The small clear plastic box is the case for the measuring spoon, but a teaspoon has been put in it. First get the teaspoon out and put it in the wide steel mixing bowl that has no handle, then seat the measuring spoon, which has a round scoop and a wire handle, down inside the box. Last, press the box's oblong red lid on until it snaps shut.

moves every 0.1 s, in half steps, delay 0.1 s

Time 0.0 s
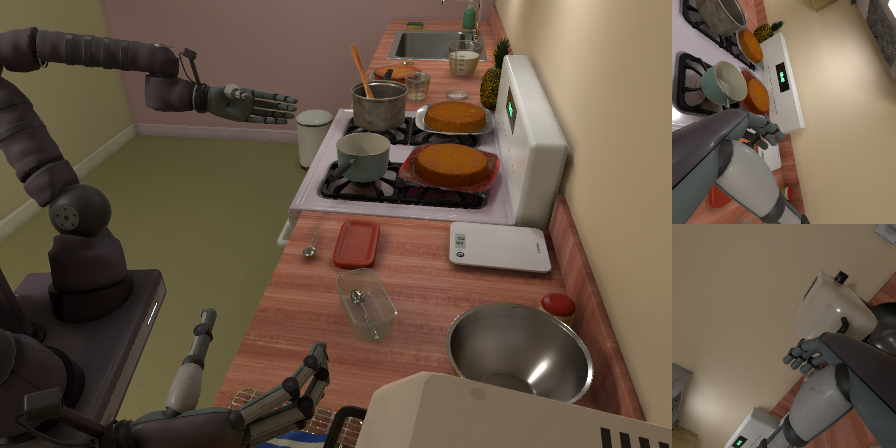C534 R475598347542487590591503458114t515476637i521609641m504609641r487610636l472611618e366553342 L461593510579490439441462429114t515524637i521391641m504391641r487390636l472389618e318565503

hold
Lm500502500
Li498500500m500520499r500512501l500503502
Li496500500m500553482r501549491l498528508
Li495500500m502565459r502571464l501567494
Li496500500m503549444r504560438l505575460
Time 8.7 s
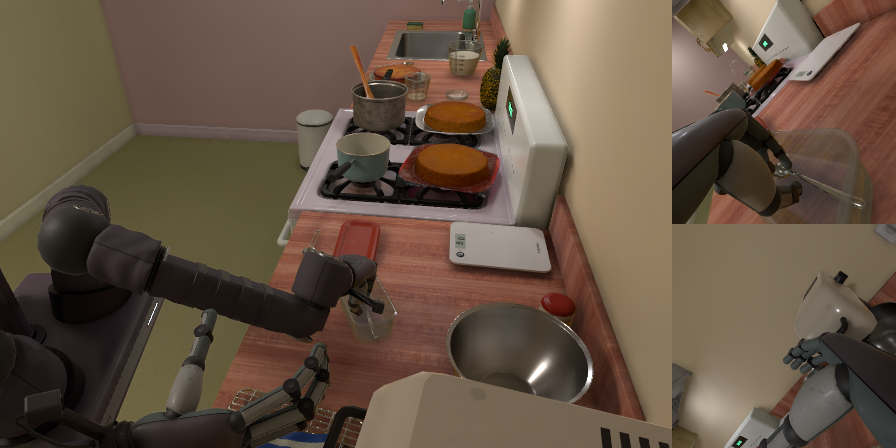C534 R475598346542487590591503458114t515476637i521609641m504609641r487610636l472611618e365553342 L506676442504597526454524415002t515471640i515443641m507465580r491468570l478468563e401603400

L497504503500512500500t500495500i500500499
L498506501500514500500t500495500
L500506502500512500500t500499499i500503499
L499506504498510500500t500495498i501509498m500500498r500499499l500500499
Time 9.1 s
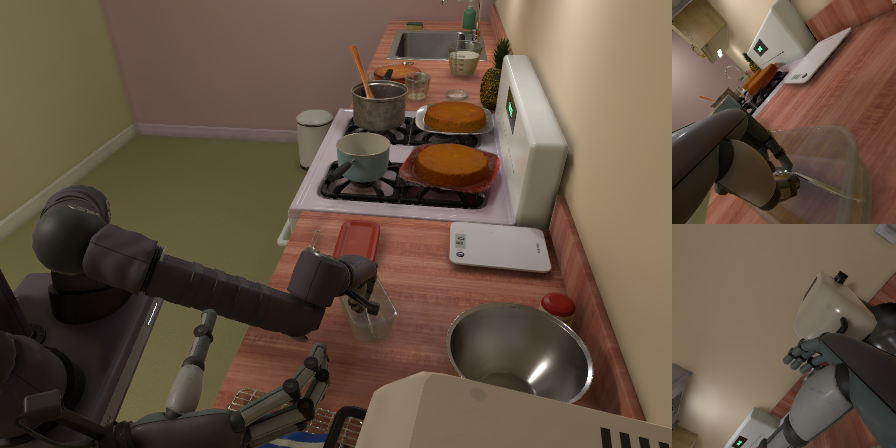C534 R475598346542487590591503458114t515476637i521609641m504609641r487610636l472611618e365553342 L506676442505597525448524418000t515466640i515443640m507465580r491468570l478468563e400602400

L499506504498508500500t501495498i502511497m500500496r500499497l500500497
Lt501493498i501509497m500500496r500500496
Lt501493498i501510497m500500496r500500496l500500497
Lt501492498m500500496r500499496l500500497
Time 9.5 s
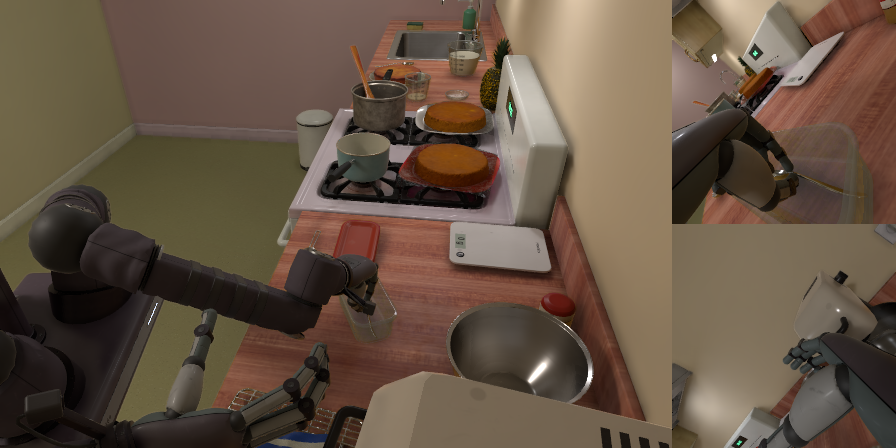C534 R475598346542487590591503458114t515476637i521609641m504609641r487610636l472611618e365553342 L506677442506597525445524420000t515463638i515448640m507465575r491468566l478468560e399601400

Lt501492498i501510497m500500496r500499497
Lt502491497i502511495m500500496r500499497l500499497
L498500501500504498500t502490497i502513495m500500496r500499497l500499497
L498496501500510498500t502489497i502514494m500499497r500499497
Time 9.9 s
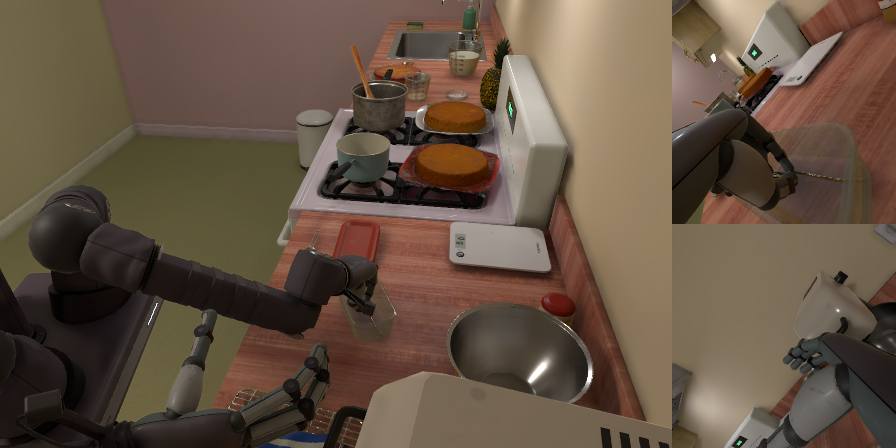C534 R475598346542487590591503458114t515476637i521609641m504609641r487610636l472611618e365553342 L506677442506597524445524420000t515463638i516449640m507465570r491466561l478467556e399601400

L496492501500520498500t502488496m500499497r500499497l499499498
L495486503500528500500
L495480503500538500500m500499498r500498498l499499498
L495474503500544500500m500499498l500499498
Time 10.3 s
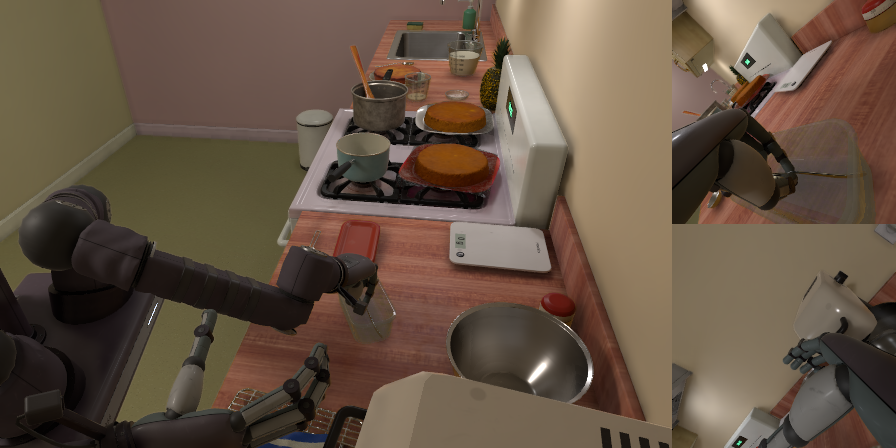C534 R475598346542487590591503458114t515476637i521609641m504609641r487610636l472611618e365553342 L506676442509597524437524426000t515463638i516450640m507464567r491465559l477466554e397600399

L495472503500546498500t502489496l500498499
L495470503500546498500t502488496i502513494l500499499
L497458503499540498500
L497440503499532496500
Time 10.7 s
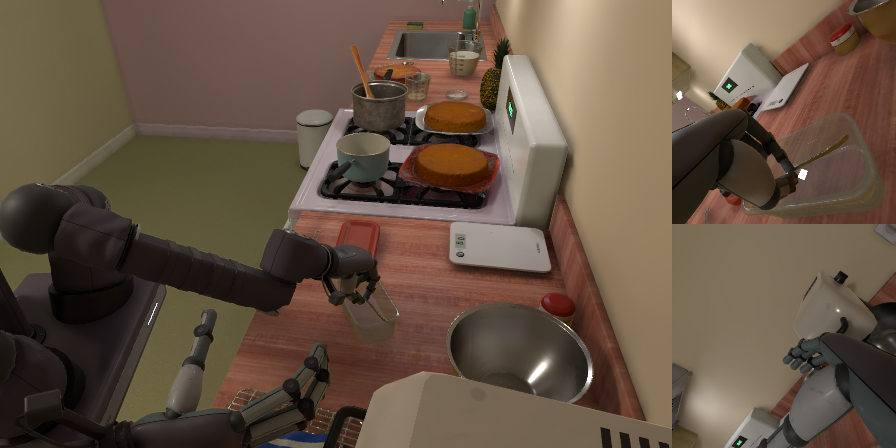C534 R475598346542487590591503458114t515476637i521609641m504609641r487610636l472611618e365553342 L506671442516597521419524447000t516462638i516450640m507463566r491464558l477465552e390591401

L503416497499528496500t501489496
L511394490498526493500t500494499i500508497
L523380481498526493500t500497499i500505498
L534376472498526491500
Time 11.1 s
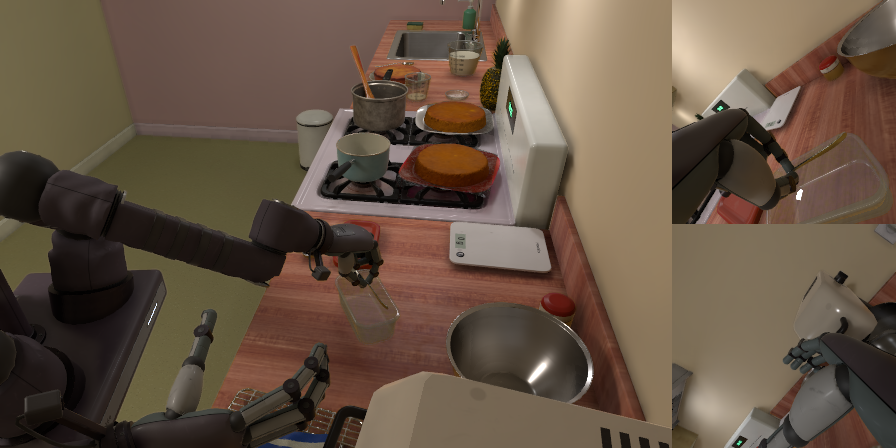C534 R475598346542487590591503458114t515476637i521609641m504609641r487610636l472611618e365553342 L508655440521596517412526460000t516463639i516450640m507463566r491464558l477465552e386580408

L551390455498528491500m500500501l500500501
L568414437496530491500r500500501
L584446422496530491500
L594470415496528491500
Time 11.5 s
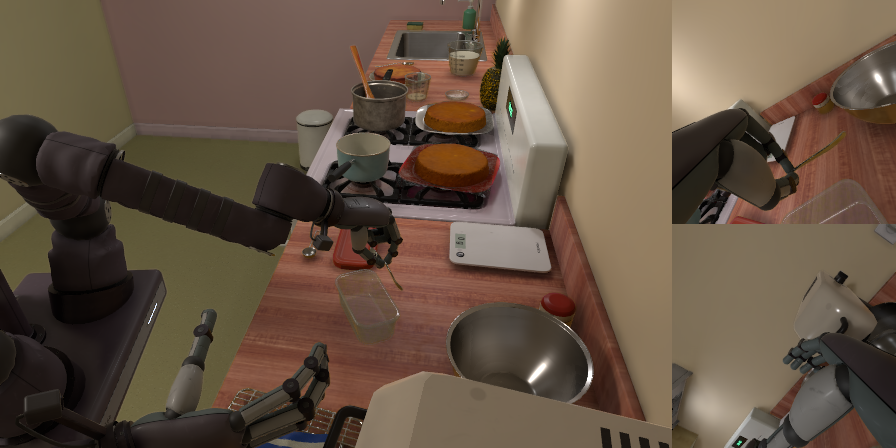C534 R475598346542487590591503458114t515476637i521609641m504609641r487610636l472611618e365553342 L519640430528595512408530475000t516463639i516450640m507463566r491464558l477465553e389573416

L597486409498526491500t500494499i500506498
L600494408496526491500t501493498i501508497r500500499
L600498408496526491500t500491498i501510496
L600500408496526491500t501490497i502512495m500500499l500500499
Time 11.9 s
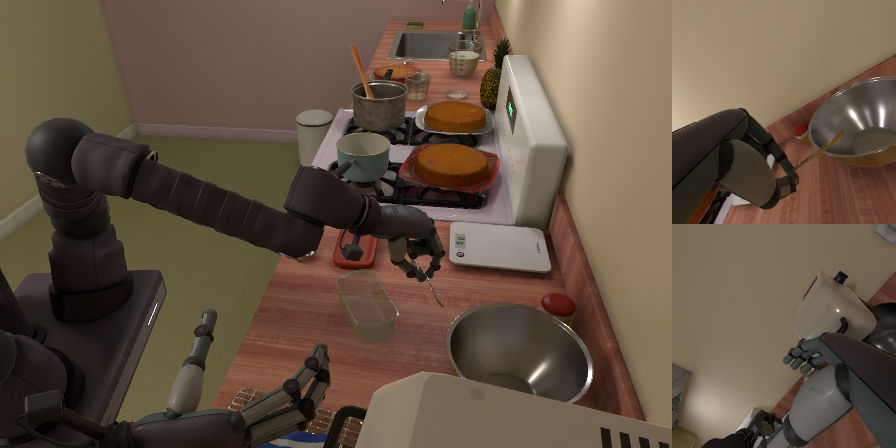C534 R475598346542487590591503458114t515476637i521609641m504609641r487610636l472611618e365553342 L536639415533594506407534488000t516463639i515450640m507463566r491464558l477465553e402578418

L600504408496526491500t501489496i502513494
L599512410496526491500t500488495i502514493
L591532420496524493500
L579556433496520493500t500487496
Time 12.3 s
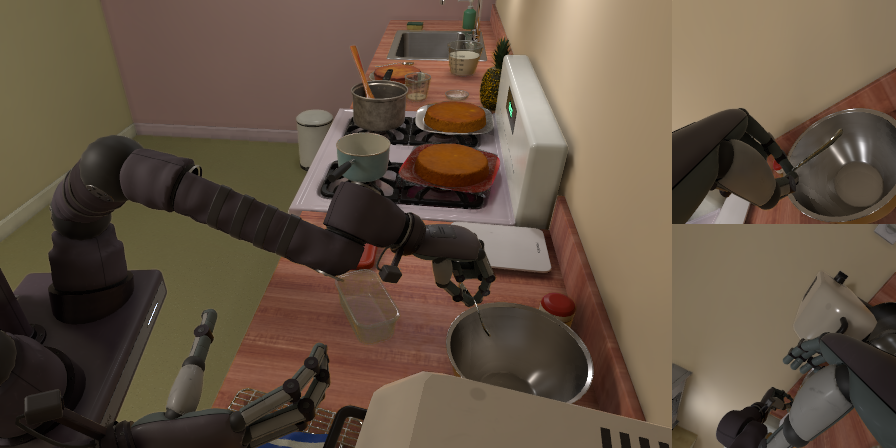C534 R475598346542487590591503458114t515476637i521609641m504609641r487610636l472611618e365553342 L552640400538593500407538501000t516463638i515451640m507463565r491464558l477465552e417588422

L559580453497514495500t501487496
L542600472
L526610486
L517612496499502498500t501488496i503513494
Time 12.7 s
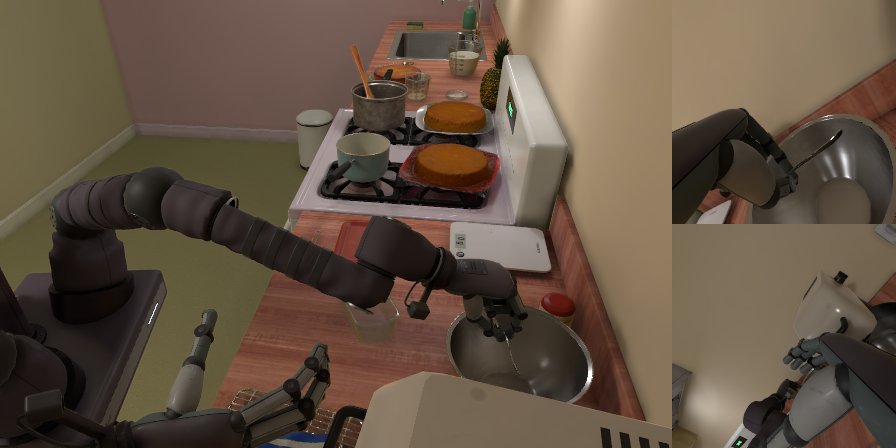C534 R475598346542487590591503458114t515476637i521609641m504609641r487610636l472611618e365553342 L561654393539592497408539506000t516462639i515451640m507463565r491464558l477465552e426602422

L511596499t501492498i502509497m500499500
L506580501t500496499i501506498
L504560501m500500501
L500548502l500500501
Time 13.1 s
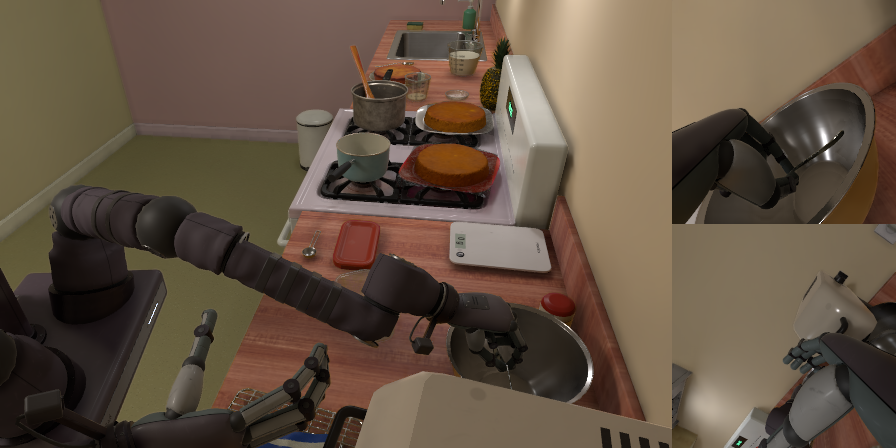C534 R475598346542487590591503458114t515476637i521609641m504609641r487610636l472611618e365553342 L563668393540592496409540506000t516463639i515450640m507462565r491464558l477465552e428610419

L500532502r500500501
hold
hold
hold
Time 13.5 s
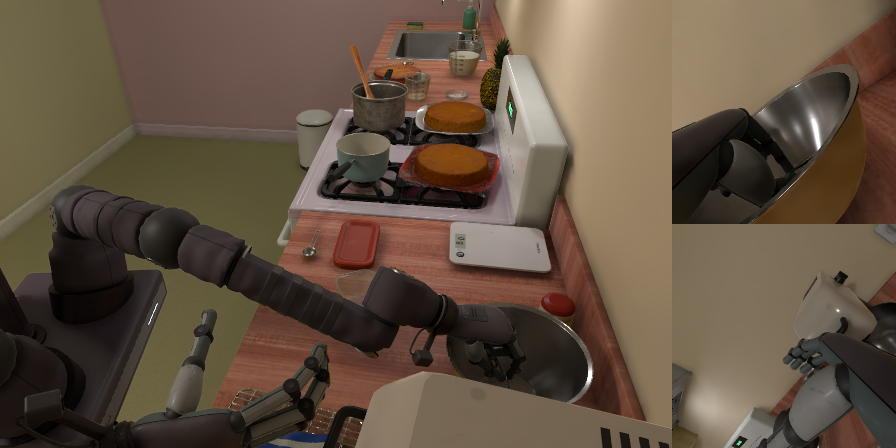C534 R475598346542487590591503458114t515476637i521609641m504609641r487610636l472611618e365553342 L563673393540592496409540506000t516463639i515450640m507463566r491464558l477465553e428615418

L497502503t500494498i502508496
Lr500500499
Lt500496499i501507497
hold
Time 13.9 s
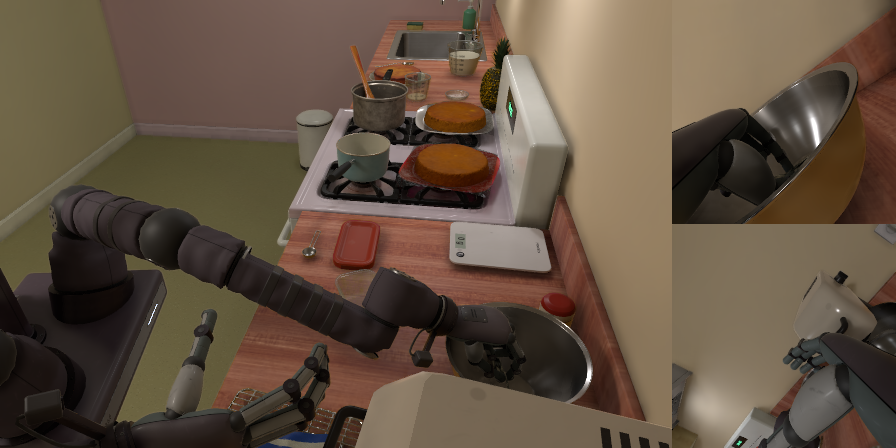C534 R475598346542487590591503458114t515476637i521609641m504609641r487610636l472611618e365553342 L563673393540592496409540506000t516462639i516450640m507463566r491464558l477465553e428615418

L498496501t500499500i500503499r500500501
Lt500501500i501500500r500500501
L498492501t500502500i501497500
L498490501t500504500i500496500
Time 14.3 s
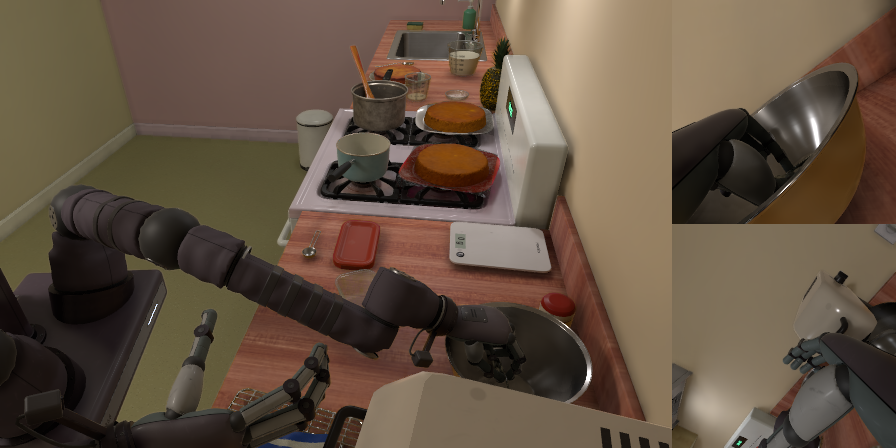C534 R475598346542487590591503458114t515476637i521609641m504609641r487610636l472611618e365553342 L563673393540592496409540506000t516464639i516449640m507463566r491464558l477465553e428615418

L495478503t500515500i500487500m500501504r500502504l500502503
L493464502t499514500i499490500m500501507r500502506l500502505
L491438502m499501507r500502507l500502506
L487412503m499500507r500502506l501501506
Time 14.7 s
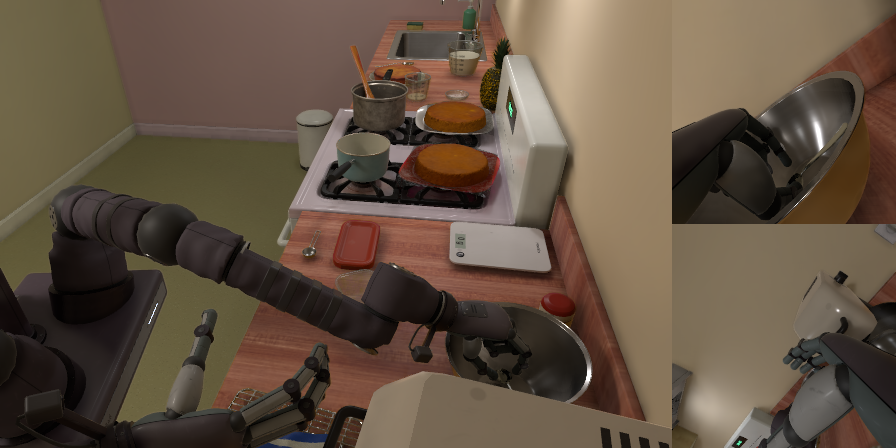C534 R475598346542487590591503458114t515476637i521609641m504609641r487610636l472611618e365553342 L562668393540592496409540506013t515478639i515437640m507464573r491466564l477467557e428612418

L482388506m500501506r500502505l501501505
L476374513500500502500m500501505
L463380532501502504500t500501501r500500502
L446400557500502506500
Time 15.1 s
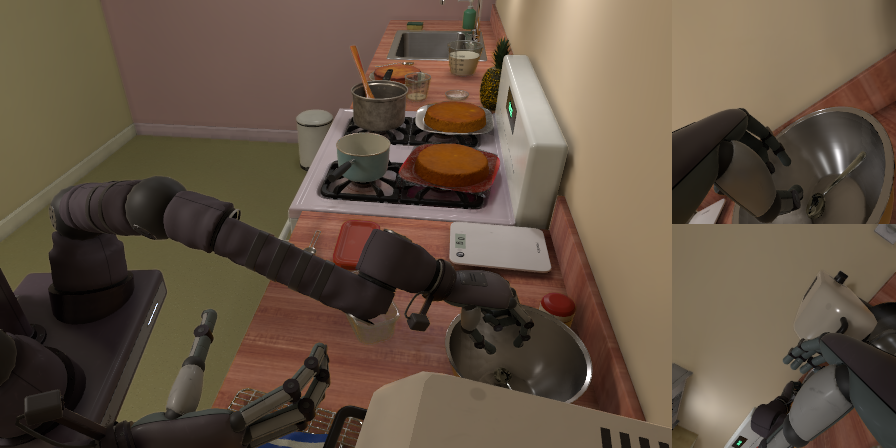C534 R475598346542487590591503458114t515476637i521609641m504609641r487610636l472611618e365553342 L559650394539592496408540506013t515479639i515437640m507465579r491468569l478468562e424598422

L431432584502502509500m500500501
L421466602501502511500
L418488611501502513500
L417502615501502513500
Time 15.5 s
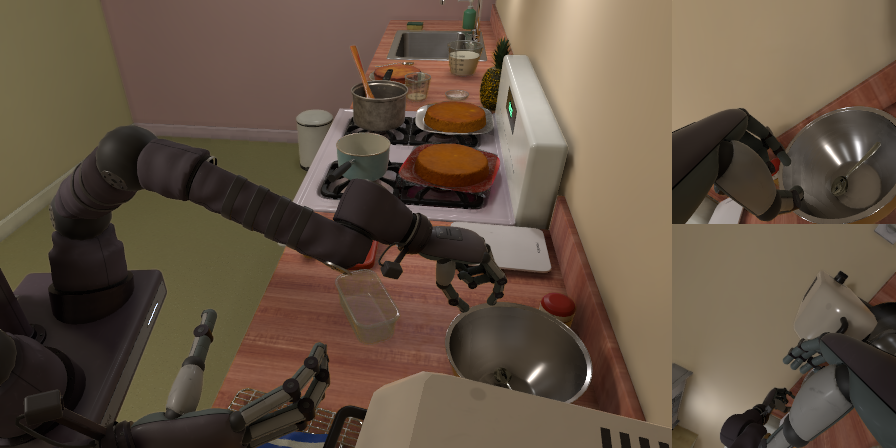C534 R475598346542487590591503458114t515476637i521609641m504609641r487610636l472611618e365553342 L548642409535594496407535508014t515480640i515437640m507465580r491467570l478468562e415580429

L417508615503502513500
L417514615503502513500
L415518615503502513500
L417522615501502513500
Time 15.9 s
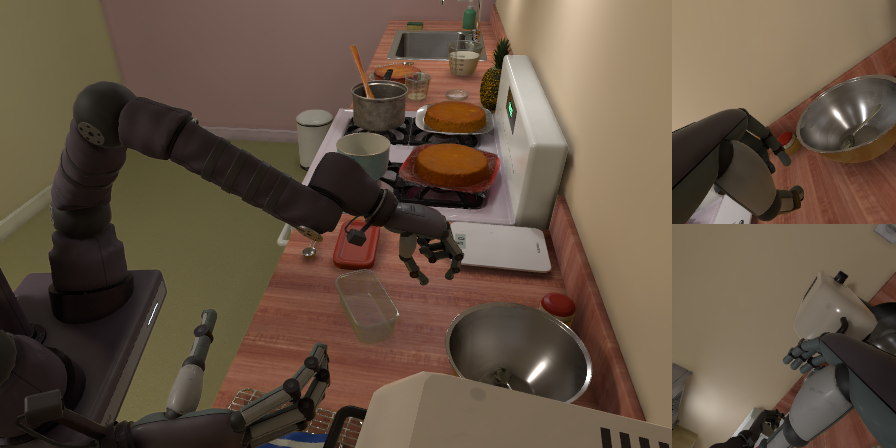C534 R475598346542487590591503458114t515476637i521609641m504609641r487610636l472611618e365553342 L534644427529596497405529509014t515480640i515437640m507465580r491467570l478468562e407567439

L417526615500502515500
L420528614500502515500
L420528614503502513500
L418528611503502513500
